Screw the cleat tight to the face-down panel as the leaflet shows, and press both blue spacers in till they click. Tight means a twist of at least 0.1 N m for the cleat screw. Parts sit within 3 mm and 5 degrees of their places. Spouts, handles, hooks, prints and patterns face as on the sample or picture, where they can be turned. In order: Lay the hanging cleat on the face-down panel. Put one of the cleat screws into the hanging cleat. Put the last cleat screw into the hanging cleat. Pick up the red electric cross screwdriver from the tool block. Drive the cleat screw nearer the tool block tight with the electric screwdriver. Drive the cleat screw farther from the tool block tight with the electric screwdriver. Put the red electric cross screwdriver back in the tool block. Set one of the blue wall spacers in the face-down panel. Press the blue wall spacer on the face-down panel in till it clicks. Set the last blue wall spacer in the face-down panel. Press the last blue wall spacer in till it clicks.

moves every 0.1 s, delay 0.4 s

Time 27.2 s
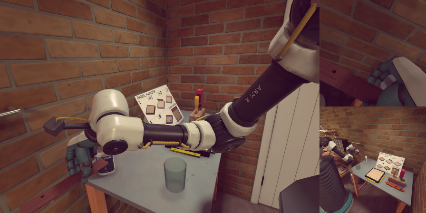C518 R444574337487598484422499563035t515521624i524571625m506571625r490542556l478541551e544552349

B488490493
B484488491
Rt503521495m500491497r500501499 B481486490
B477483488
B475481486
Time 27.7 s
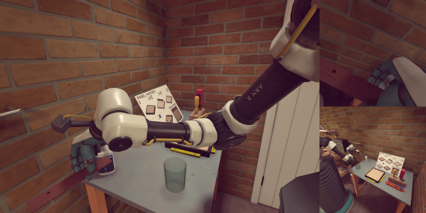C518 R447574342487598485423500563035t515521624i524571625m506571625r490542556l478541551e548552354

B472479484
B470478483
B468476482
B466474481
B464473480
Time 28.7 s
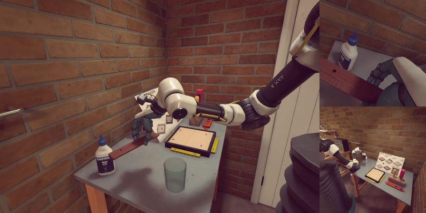C518 R486574386485598486431500572035t516521624i524571625m507571625r490543556l478541551e587552385

B462472479
B464473480
B465474481
B466474481
B468476482
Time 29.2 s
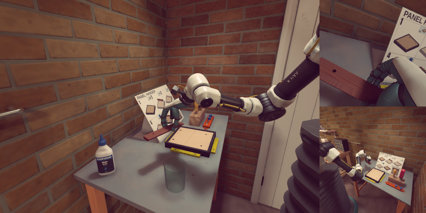C518 R517573414484598488438500578035t516521624i524571625m507571625r490543556l478541551e615552403

B470478483
B473480485
B476482486
R498499498 B479484488
B482486490
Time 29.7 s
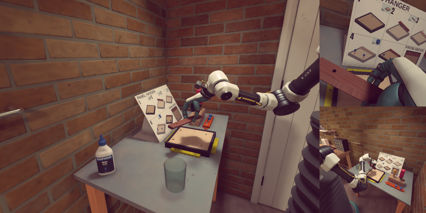C518 R541573433483598489443500582035t516521624i524571625m507571625r490543556l478541551e640552416

B485488492
Rt501520495 B488492494
B492494495
B496497497
hold
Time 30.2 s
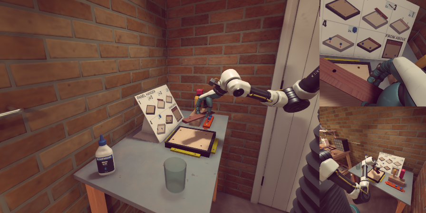C518 R558573445482598489446499584035t516521624i524571625m507571625r490543556l478541551e656552424

hold
hold
hold
hold
R492502502500496500500
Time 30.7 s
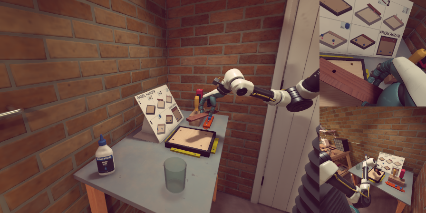C518 R561573447482598490447499585035t515521624i524571625m507571625r490543556l478541551e659552425

R482506504500492500500
R471511506500487500500
R465514508501484500500
R462516509501482500500
R462516510501482500500
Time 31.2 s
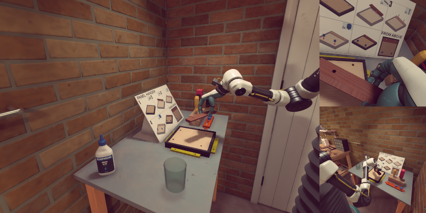C518 R558575448483598489443500582035t515521624i524571625m507571625r490543556l478541551e657553424

R462516510501482500500
R462516509501482500500
R466520508501484500500
R471524507501487500500
R483525504500492500500
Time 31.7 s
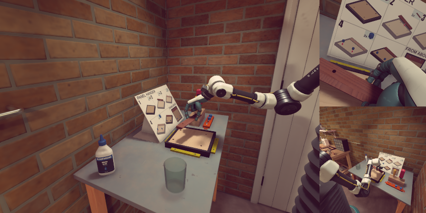C518 R540584452488598485421500562035t515521624i524571625m507571625r490543556l478541551e640554420

R493521501500496501500
R499513499
R501503499
R501498499501500500500
hold
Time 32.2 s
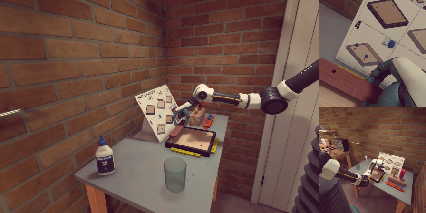C518 R527595455492598483411501545035t515521624i524571625m507571625r490543556l478541551e625551416

hold
R505503498499500501500
R510507496498499502500
R511509496
R507508496499499502500
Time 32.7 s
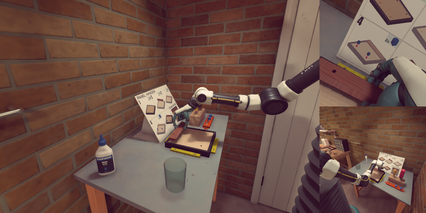C518 R527597455491598484411500545035t515521624i524571625m507571625r490543556l478541551e625551415

R502505496
hold
R499500497499500500500
R500500498498500501500
R500500499498500501500
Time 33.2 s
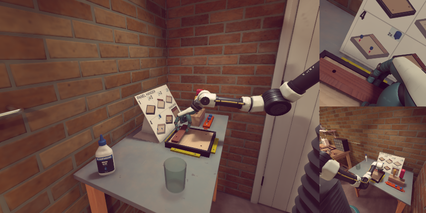C518 R530601454489598481410498544035t515521624i524571625m507571625r490543556l478541551e630553416

R501500500
hold
hold
hold
hold
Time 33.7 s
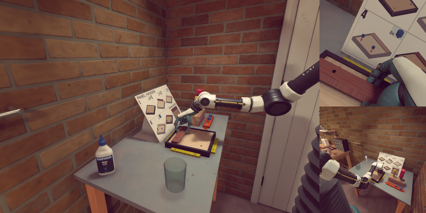C518 R530602453488597479410499544035t515521624i524571625m507571625r490543556l478541551e629552416

R501499499
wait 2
R502500498t501510498i499495499m500495499
Rt499500500i500499500m500499500
R502499498t500498500i500502500m500502500
Rt500496500i500504500m500504500
R501498499t500495500i500507500m500507500r500499502l500500502
Rr500497503l500499504
Rt500498500i500503500m499503500r500498506l500499503
Rr500499504l501498505
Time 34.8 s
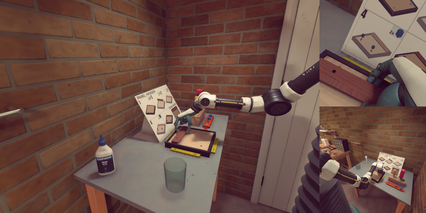C518 R531603453489597479410499544040t515519624i524574626m507573625r490543556l478541551e630553416

Rl501500503
Rr500500502l500500502
Rr500500502l500500502
R501497499r500500502
Rr500500502
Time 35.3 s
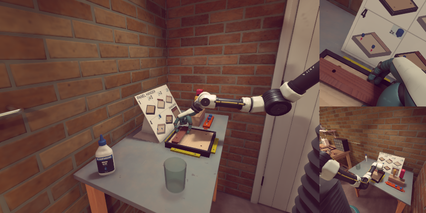C518 R530602453488597479410499544049t515515624i524579626m506579626r490540561l478539557e630553416

Rr500500502
Rr500500502
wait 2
R499498495503500499500
R497498492506501497500
R495497490508501495500
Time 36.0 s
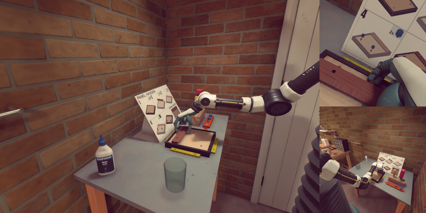C518 R531602453488597479410499544049t515515624i524579626m506579626r490540566l478539559e630553416

R495496490509501494500
R495497490509500495500
R496498491508500495500
R495498494507501496500
R493497497506501497500
